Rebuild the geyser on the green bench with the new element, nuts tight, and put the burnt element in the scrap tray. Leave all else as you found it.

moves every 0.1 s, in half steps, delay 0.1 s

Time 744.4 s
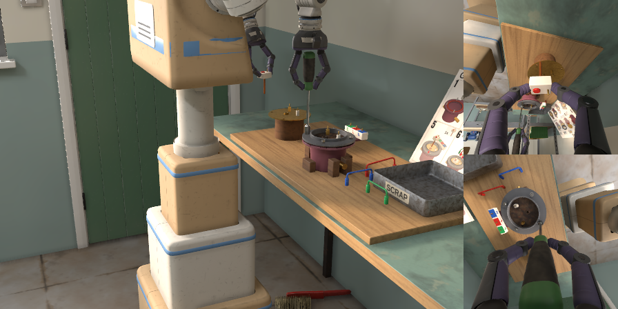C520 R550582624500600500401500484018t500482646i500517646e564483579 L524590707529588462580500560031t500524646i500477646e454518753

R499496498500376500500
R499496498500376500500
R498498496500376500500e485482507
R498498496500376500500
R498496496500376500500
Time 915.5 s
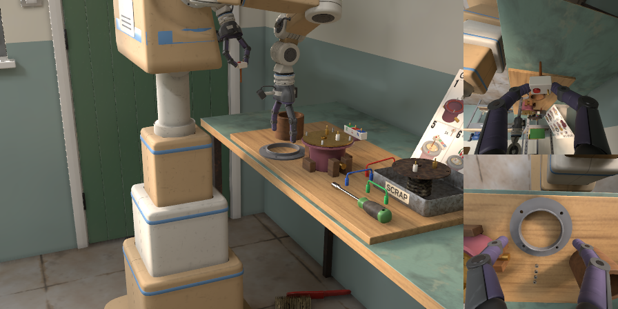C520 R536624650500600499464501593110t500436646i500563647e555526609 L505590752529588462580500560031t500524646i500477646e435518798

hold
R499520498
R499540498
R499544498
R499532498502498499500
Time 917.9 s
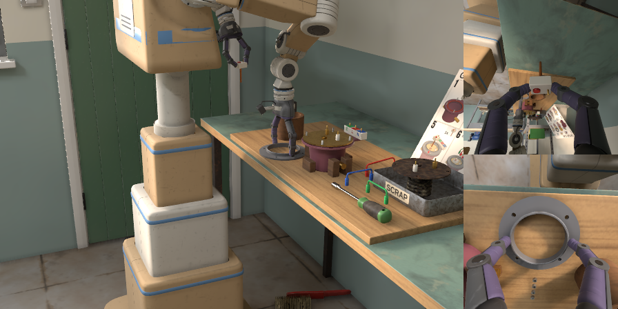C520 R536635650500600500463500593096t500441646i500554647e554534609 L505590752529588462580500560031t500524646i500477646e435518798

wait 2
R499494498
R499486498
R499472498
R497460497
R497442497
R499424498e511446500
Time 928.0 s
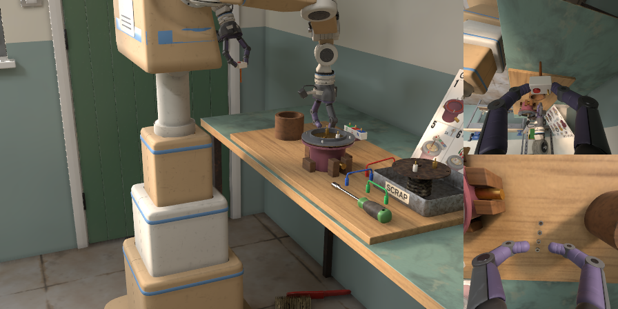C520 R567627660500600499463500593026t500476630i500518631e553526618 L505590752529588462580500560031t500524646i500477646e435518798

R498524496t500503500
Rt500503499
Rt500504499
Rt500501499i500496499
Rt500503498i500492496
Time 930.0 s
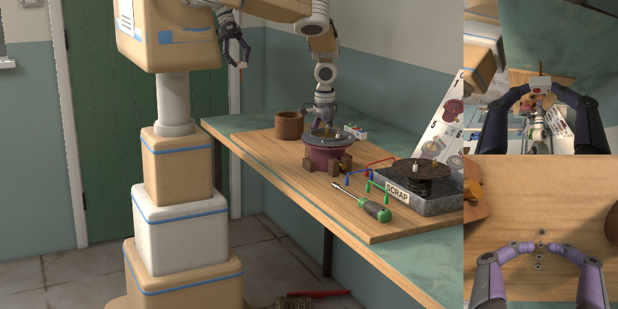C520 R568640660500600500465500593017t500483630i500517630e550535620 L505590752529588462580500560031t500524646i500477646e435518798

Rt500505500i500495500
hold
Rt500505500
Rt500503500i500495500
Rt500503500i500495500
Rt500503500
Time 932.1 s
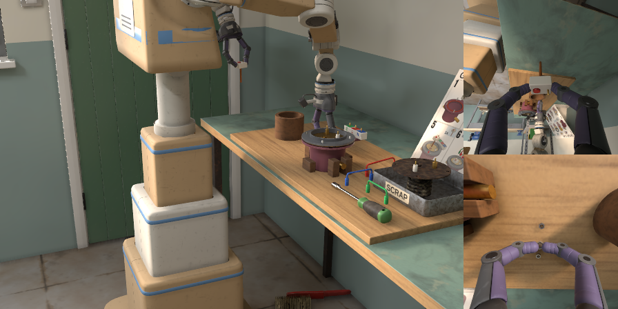C520 R568631660501600500465500594004t500488630i500509631e553528618 L505590752529588461580500560031t500524646i500477646e435518798

R495406489499502503500
R484422465499518503500
R474440437498538501500
R461468410500554500500
R456486397501562502500e507496400
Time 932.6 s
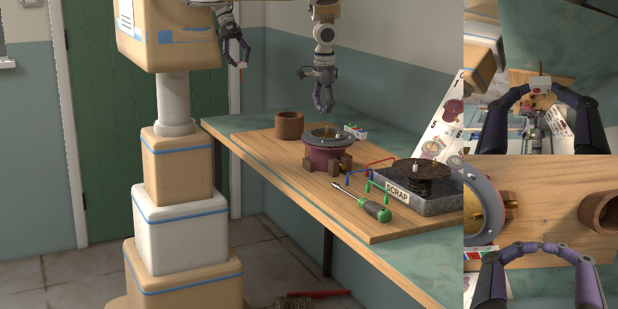C520 R565610654501600500476500597004t500488630i500509631e557515606 L505590752529588461580500560031t500524646i500477646e435518798

R454498394499564503500
R457498395499564503500
R461504410499556503500
R470510430499542503500
R482522460498524501500
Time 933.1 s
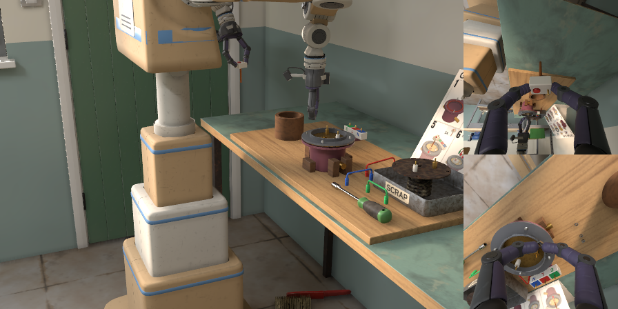C520 R555609629500600501530499596004t500488630i500509631e556516581 L505590752529588461580500560031t500524646i500477646e435517798

R490530483
R497522497
hold
hold
hold
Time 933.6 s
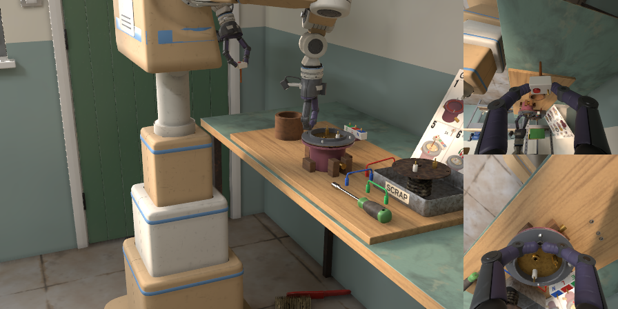C520 R552614624500600500540500592004t500488630i500509631e555520577 L505590752529588462580500560031t500524646i500477646e435517798

hold
R499498498
R500498500
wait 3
R491500500
R486504502
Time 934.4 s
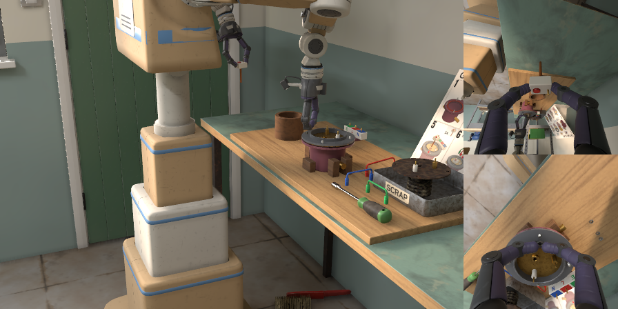C520 R553614624500600500539500592004t500488630i500509631e555520577 L505590752529588462580500560031t500524646i500477646e435517798

R487506501502498499500
R491506500
R496506500
R497504499
hold
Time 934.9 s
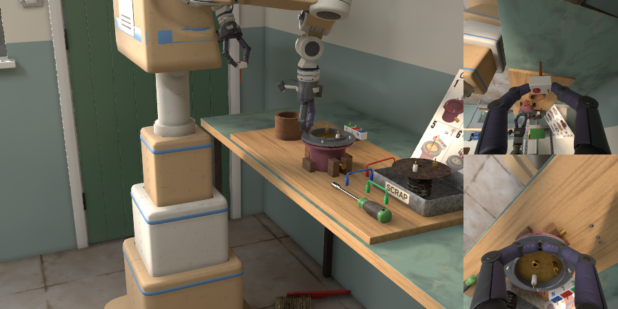C520 R550616625500600500539500592004t500489630i500509631e555521578 L505590752529588462580500560031t500524646i500477646e435517798

hold
Rt500503499i500496498
Rt500500499i500499500
Rt500498500i500502500
R499500498t500495500i500505500
Rt500494500i500508500
hold
Ri500504500
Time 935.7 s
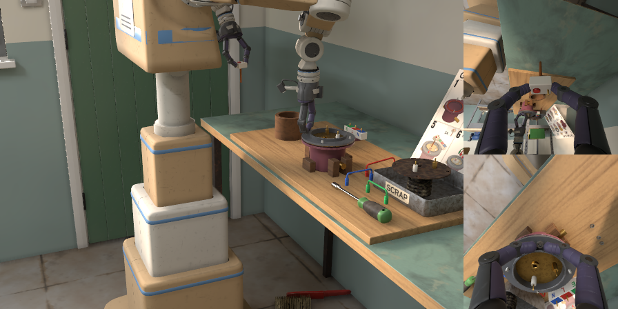C520 R551616625500600500539500592012t500484630i500513631e555522578 L505590752529588462580500560031t500524646i500477646e435517798

hold
R500484500
R502460505
R514452526500488500500
R533462558500464500500e514468560
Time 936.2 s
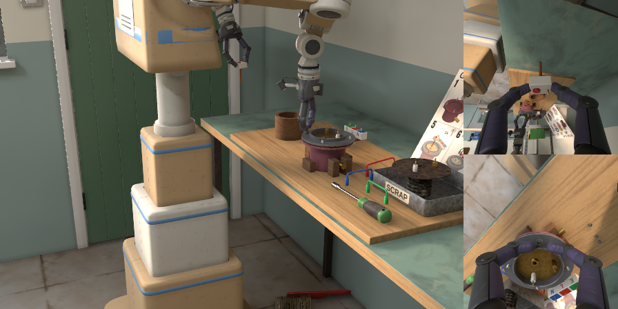C520 R551613625500600501539499592018t500482630i500517631e555520578 L505590752529588462580500560031t500524646i500477646e435517798

R550482585498444501500
R562492602500436500500
R563498605500434500500
R563502605502434499500
R553518592501442497500
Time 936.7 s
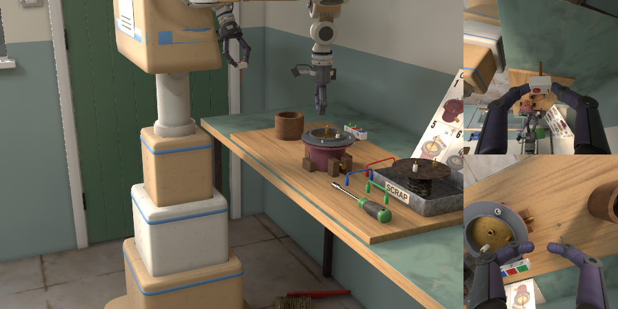C520 R564609646499600500495500600018t500482630i500517631e558515599 L506590752529588462580500560031t500524646i500477646e435518798

R539542566501458497500
R524566538501476497500
R510578513501490497500
R501580497
R498572495
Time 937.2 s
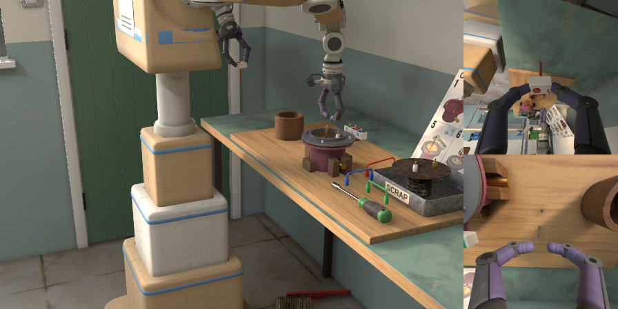C520 R573621662499600500463500593018t500482630i500517631e553523620 L505590752529588462580500560031t500524646i500477646e435518798

R498552495
R497522497
hold
hold
R498498496
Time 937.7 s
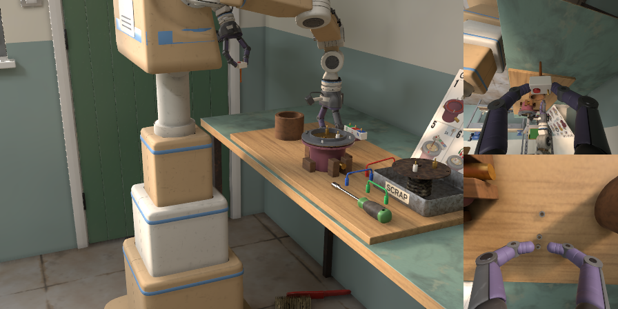C520 R573632662500600500463500593018t500482630i500517631e551531622 L505590752529588462580500560031t500524646i500477646e435518798

R498506496
R500522496
R500530496
R500526496
R498520496502500499500
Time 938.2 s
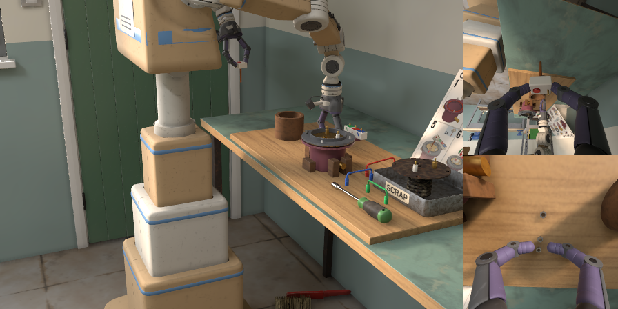C520 R573636662500600500463500593018t500482630i500517631e549534624 L505590752529588462580500560031t500524646i500477646e435518798

R498514495
R498508495
hold
hold
hold
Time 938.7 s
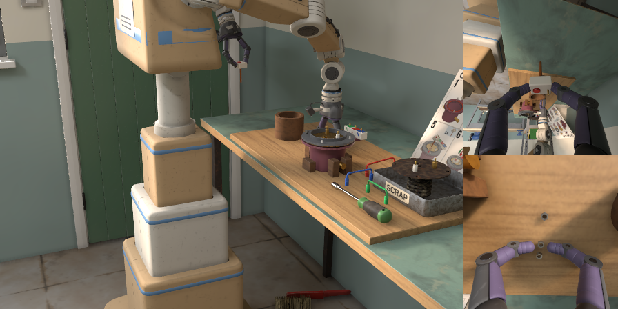C520 R573640661500600500463500593018t500482630i500517631e548537625 L505590752529588462580500560031t500524646i500477646e435518798

Rt500506500i500495500
hold
Ri500495500
Rt500503500i500495500
R497498497t500503500i500495500
Rt500503500i500495500
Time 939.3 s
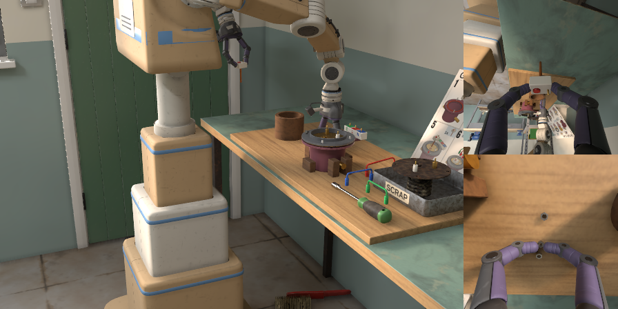C520 R573639661500600500463500593005t500489630i500511631e548537624 L505590752529588462580500560031t500524646i500477646e435518798

Rt500501500i500497500
Rt500501499i500497498
Rt500503497i500494496
Rt500505496i500492494
Ri500492495
Ri500491495
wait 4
R498496495
hold
hold
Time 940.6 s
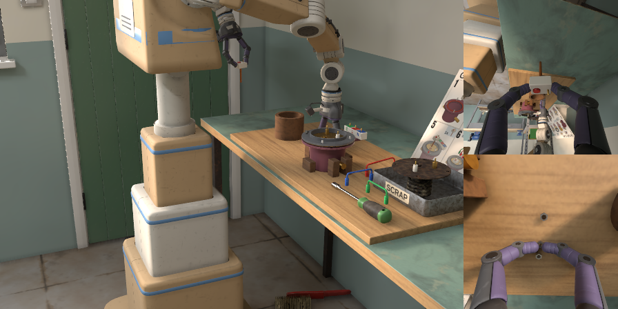C520 R573640661500600500463500593004t500489630i500509631e548537624 L505590752529588462580500560031t500524646i500477646e435518798

hold
R498490496
R498482496
R498462496e512468497
R498442495
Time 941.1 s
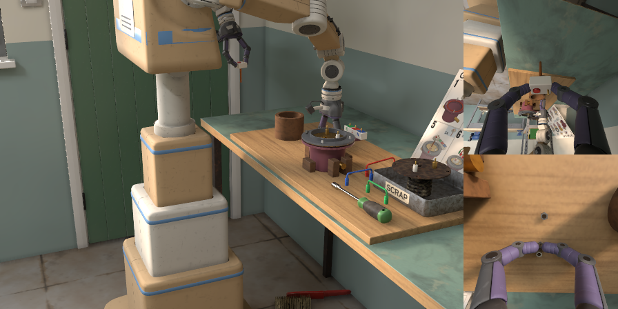C520 R573637661500600501463500593004t500489630i500509631e549535624 L505590752529588462580500560031t500524646i500477646e435518798

R496418495
R498402495
R501394487500502500500
R502402471499508503500
R507432433499528503500
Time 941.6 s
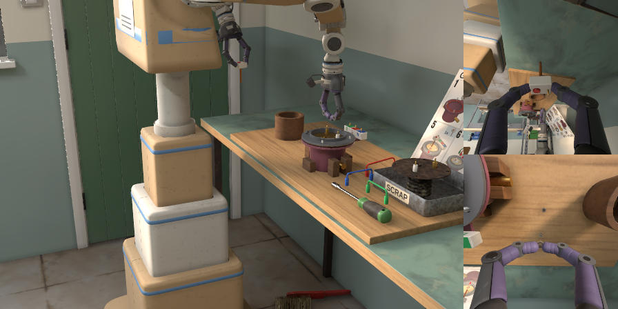C520 R573615660501600501464500593004t500489630i500509631e554520616 L505590752529588461580500560031t500524646i500477646e435518798

R513464398499548503500
R516488376501556502500e512490391
R517494374501556502500e501498392
R515496374499556503500e494500400
R514498377498554501500
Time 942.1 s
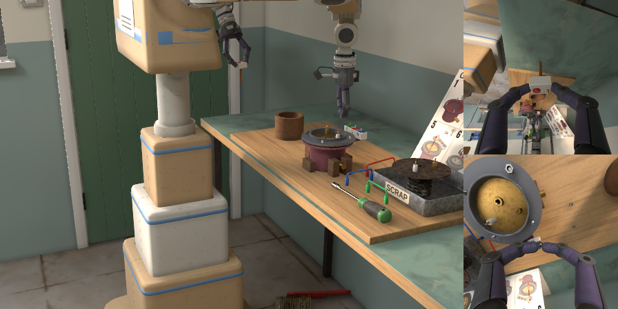C520 R577609633500600501506499600004t500489630i500509631e558514592 L505590752529588462580500560031t500524646i500477646e435518798

R515502388500550500500
R510508410500540500500
R506522445498524501500
R502532475498510501500
R500524496
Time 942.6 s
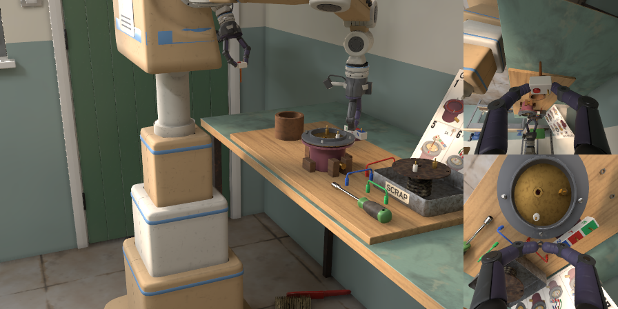C520 R581612611500600501539500592004t500489630i500509631e554516572 L505590752529588462580500560031t500524646i500477646e435518798

hold
hold
hold
hold
hold
R498498501
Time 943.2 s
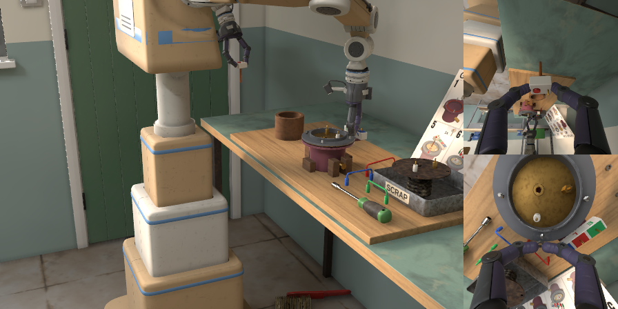C520 R581614611500600500539500592004t500489630i500509631e554518572 L505590752529588462580500560031t500524646i500477646e435518798

R499498503
hold
hold
hold
R492500501
R486504504
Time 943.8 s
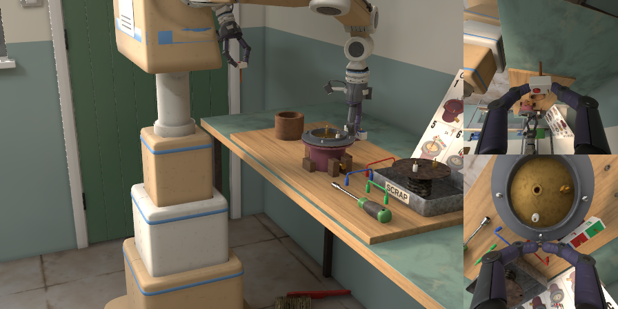C520 R581614612500600500539500592004t500489630i500509631e554518573 L505590752529588462580500560031t500524646i500477646e435518798

R486506504
R492506501
R496504500
R497504499
hold
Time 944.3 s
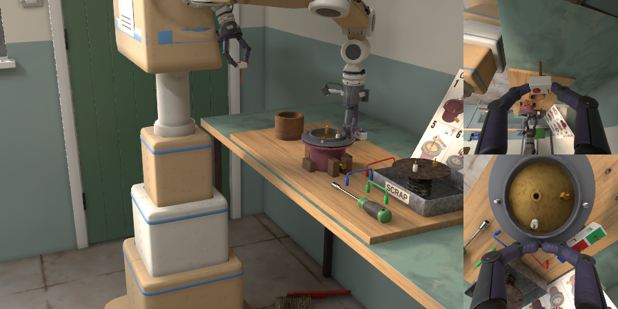C520 R579616613500600500539500592004t500488630i500509631e554519573 L505590752529588462580500560031t500524646i500477646e435518798

hold
hold
R497498499
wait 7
Rt500504498i500494498
Rt500501499i500498499
Rt500499500i500501500
Rt500496500i500504500
Rt500494501i500507500
Rt500495500i500507500
hold
hold
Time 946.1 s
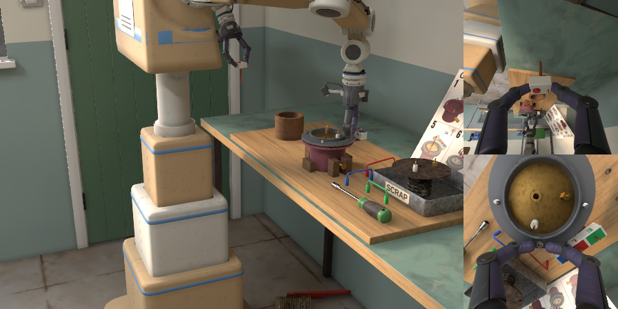C520 R579616613500600500539500592016t500483630i500515631e554519573 L505590752529588462580500560031t500524646i500477646e435518798

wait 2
R498490501
R498468505
R498452521500494500500
R497458561500472500500
R496474603500452500500
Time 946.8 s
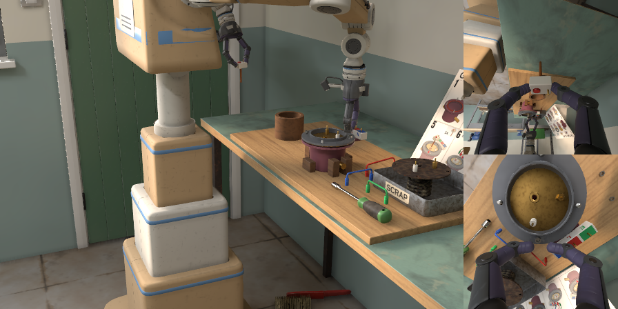C520 R579611614500600500538500593018t500482630i500517631e554517573 L505590752529588462580500560031t500524646i500477646e435518798

R496490627500440500500
R497498633500440500500
R496502636499440498500e498498641
R494506628499444498500
R495522610501450497500
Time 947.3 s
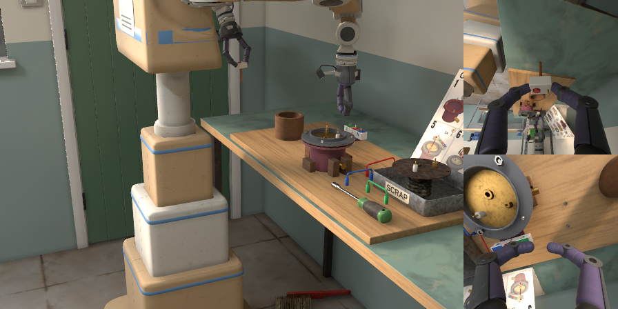C520 R579609645500600500491500600018t500482630i500517631e557515602 L506590752529588462580500560031t500524646i500477646e435518798

R497546580502462499500
R499570542502480499500
R499584512
R498582496501500497500
R499566494501500497500
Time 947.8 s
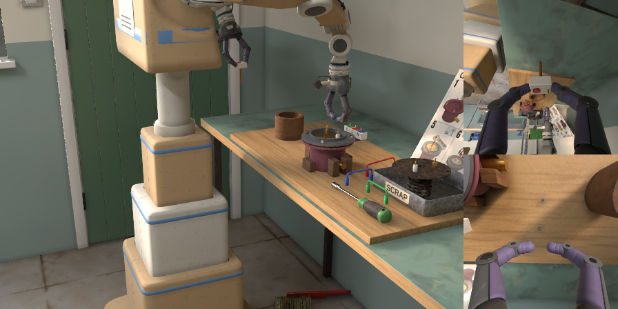C520 R578622664499600500463500593018t500482630i500517631e550525625 L505590752529588462580500560031t500524646i500477646e435518798

R498538496
hold
hold
hold
hold
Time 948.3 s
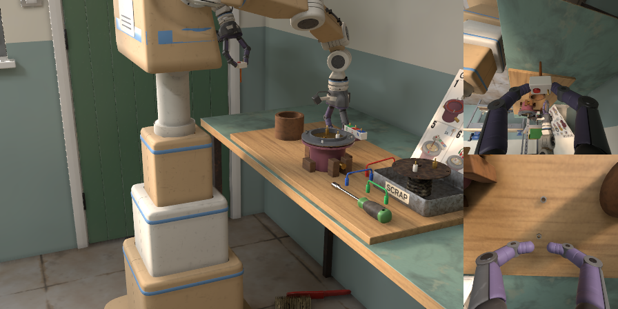C520 R578632664500600500463500593018t500482630i500517631e547532628 L505590752529588462580500560031t500524646i500477646e435518798

hold
R497496493
R496498491
hold
hold
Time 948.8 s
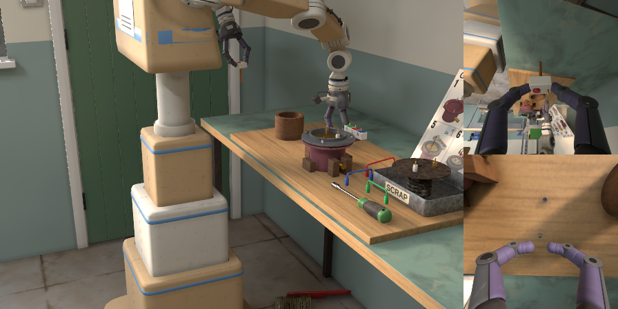C520 R579632663501600500463500593018t500482630i500517631e548532627 L505590752529588462580500560031t500524646i500477646e435518798

hold
R497512497
R498526496500502500500
R498528496
R497522497
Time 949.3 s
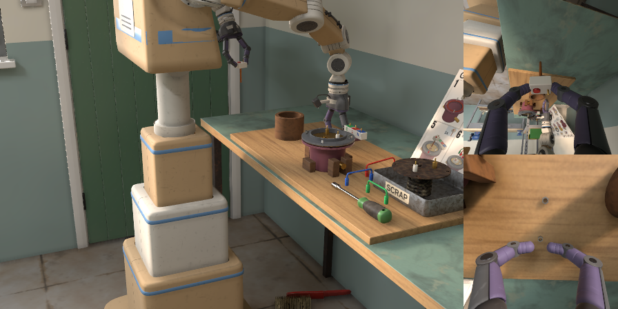C520 R578635663500600500464500593018t500482630i500517631e546535629 L505590752529588462580500560031t500524646i500477646e435518798

R497516497500500500500
R497510497
hold
hold
hold
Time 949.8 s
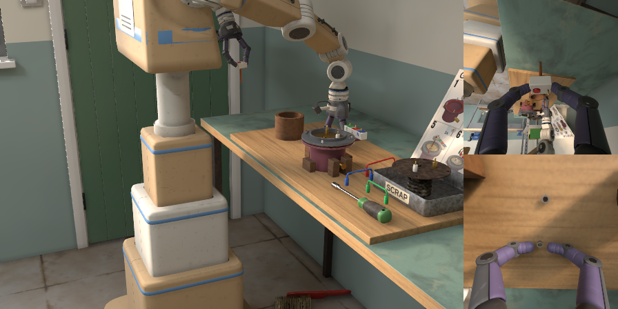C520 R579639663500600500464500593018t500482630i500517631e542540633 L505590752529588462580500560031t500524646i500477646e435518798

Rt500506500i500495500
hold
Ri500495500
Rt500503500i500495500
Rt500503500i500495500
R496498495t500503500i500495500
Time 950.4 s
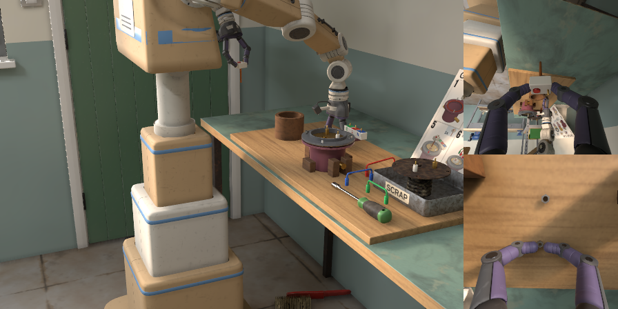C520 R579639663500600500464500593007t500488630i500511631e542540633 L505590752529588462580500560031t500524646i500477646e435518798

Rt500499500i500499500
Rt500501498i500496497
Rt500503497i500493495
Rt500505497i500492495
hold
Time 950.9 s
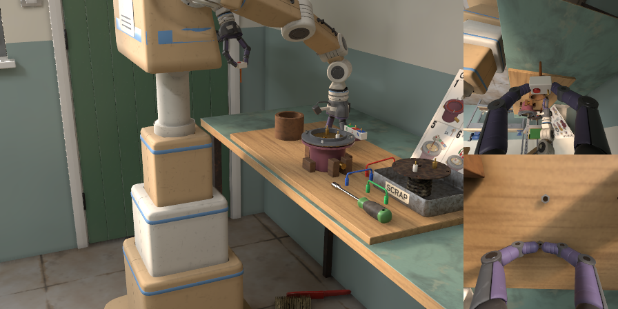C520 R579640663500600500464500593004t500488630i500509631e542540633 L505590752529588462580500560031t500524646i500477646e435518798

hold
hold
hold
hold
R495494494
hold
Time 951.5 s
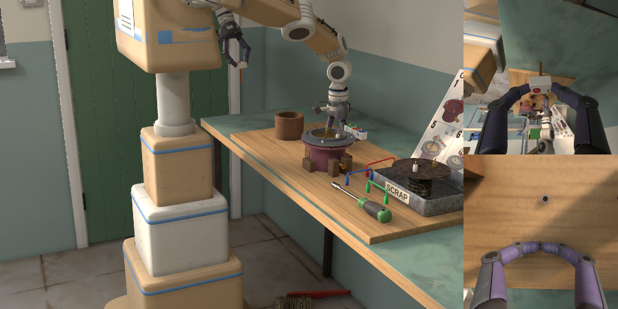C520 R579639663500600500464500593004t500488630i500509631e542540633 L505590752529588462580500560031t500524646i500477646e435518798

hold
hold
R496490495
R496482495
R496464495
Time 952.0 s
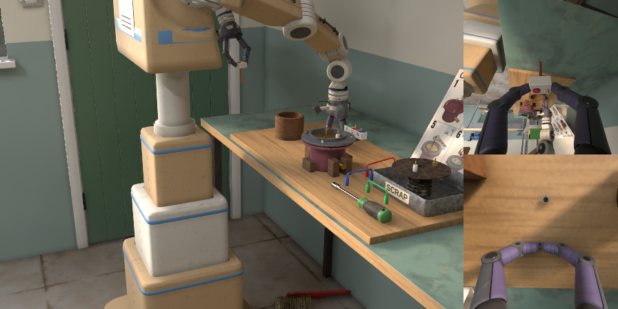C520 R579638663500600500464500593004t500488630i500509631e543539632 L505590752529588462580500560031t500524646i500477646e435518798

R496444495
R496416495
R495402494
R494396487e526424466
R492404477501494502500e525428462
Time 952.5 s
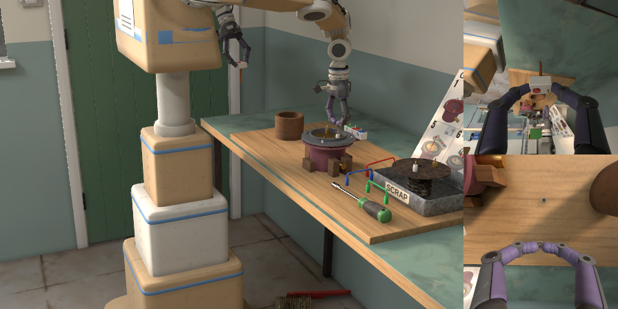C520 R578621663501600500464500593004t500488630i500509631e551526623 L505590752529588461580500560031t500524646i500477646e435518798

R487428451499468503500
R480462426499438503500
R475482406499420503500
R474494400499420503500
R476502408498426501500
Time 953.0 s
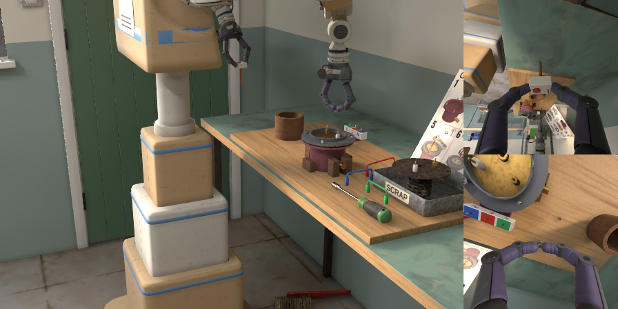C520 R574608647500600500428500569004t500488630i500509631e557512606 L505590752529588461580500560031t500524646i500477646e435518798

R480508426500438500500
R486520454501462502500
R492530477e500510496
R497524493498498501500e499514513
Re501504508
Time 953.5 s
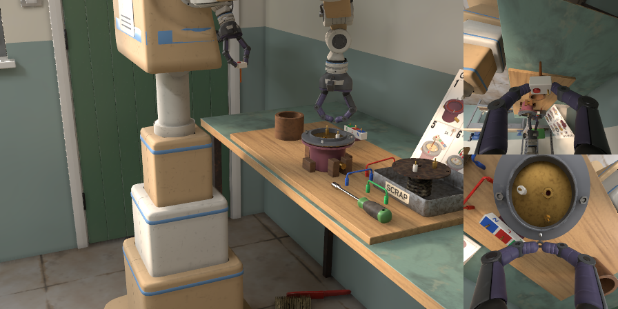C520 R571613635500600500408500539004t500488630i500509631e558511592 L505590752529588462580500560031t500524646i500477646e435518798

hold
hold
hold
hold
R500498500
R501500502
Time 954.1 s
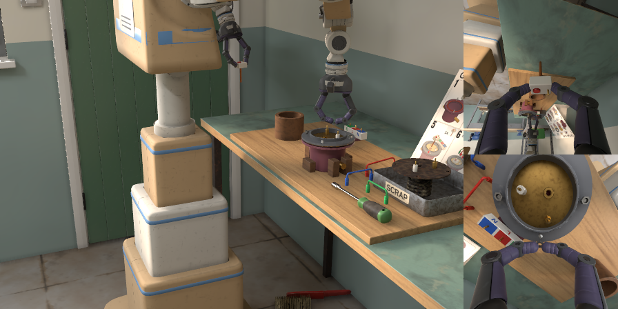C520 R571614635500600500408500539004t500488630i500509631e558511593 L505590752529588462580500560031t500524646i500477646e435518798

hold
hold
hold
R496500491
R492504486
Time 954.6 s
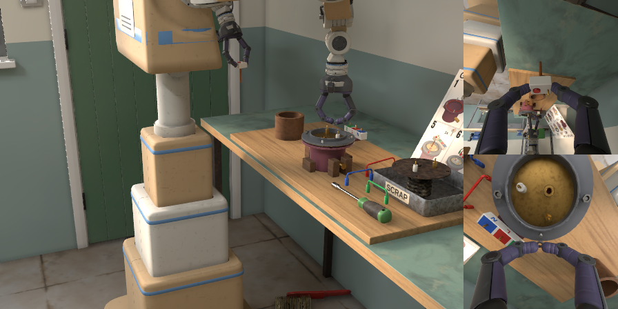C520 R571614635500600500408500539004t500488630i500509631e558512593 L505590752529588462580500560031t500524646i500477646e435518798

R492506486
R493506490
R498506495
R498504496
R499502498
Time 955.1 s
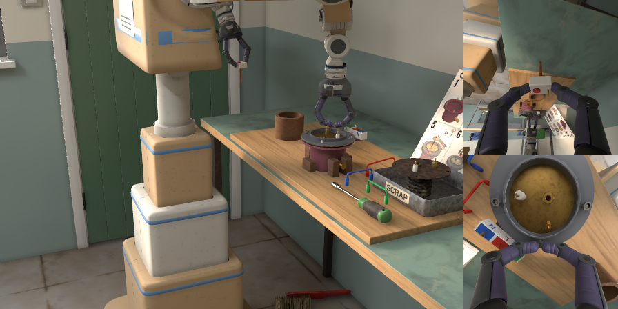C520 R570616633500600500408500539004t500488630i500509631e558513591 L505590752529588462580500560031t500524646i500477646e435518798

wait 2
Rt500503498i500496498
Rt500501500i500499500
Rt500498500i500502500
Rt500495500i500504500
Rt500493500i500508500
Rt500496500
hold
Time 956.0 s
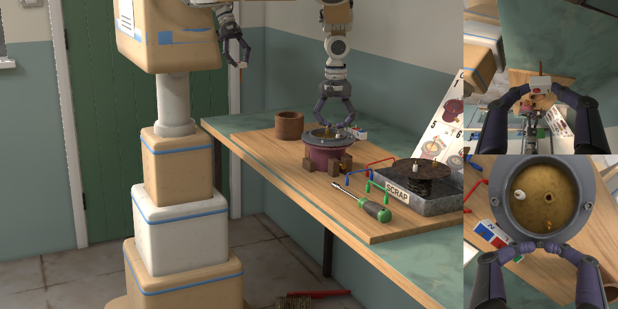C520 R570616633500600500408500539014t500483630i500514631e558513592 L505590752529588462580500560031t500524646i500477646e435518798

hold
R496484500
R495462504
R493454519500514500500
R486462537500538500500
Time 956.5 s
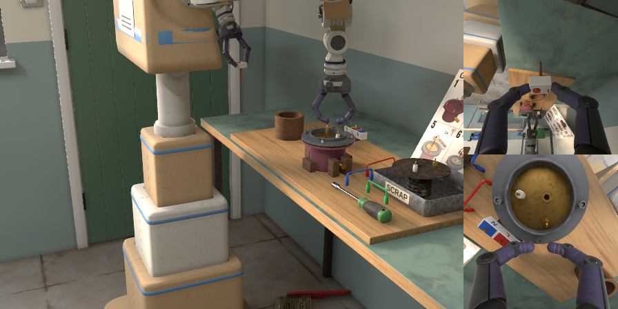C520 R570612634500600500408500540018t500482630i500517631e557511591 L505590752529588462580500560031t500524646i500477646e435518798

R479480556500558500500
R476492568500568500500
R476502572501568502500
R477508570502570499500
R478522558502560499500
